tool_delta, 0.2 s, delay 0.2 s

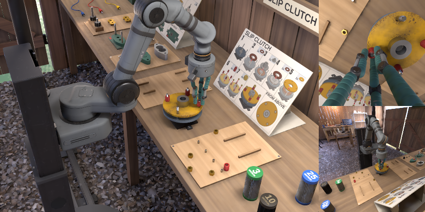R 154 914 1244, 1 100 0, -97 1 -26, 18. Base. Camera 1027, 0 60 80, 100 1 0

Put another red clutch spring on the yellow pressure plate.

R500500511500500500492
